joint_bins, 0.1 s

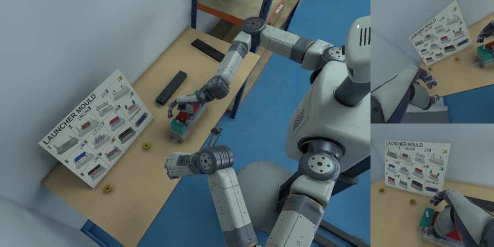R joints 82 24 -96 107 34 -62 122, 564 74 131, 10 57 -82, 98 -19 -1, 66, tips 15 6 125, 24 87 126, 7 88 126, -10 40 66, -21 40 59. L joints 73 81 -56 133 69 -84 55, 450 320 243, -1 0 -100, -100 -9 1, 23, tips 14 -28 125, 24 -65 125, 6 -66 126, -10 -40 66, -22 -39 60. Torso joints 666. Base. Camera 324 591 1045, 19 -48 -86, -93 -37 0

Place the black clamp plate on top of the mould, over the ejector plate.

130 131 130 131 131 122 129 186 128 128 128 128 128 128 128 128 128 128 128 128 128 128 128 128 128 128 128 128 128 128 61 128 128 128 128 128 128 128 128 128 128 128 128 128 128 128 128 128 128 128
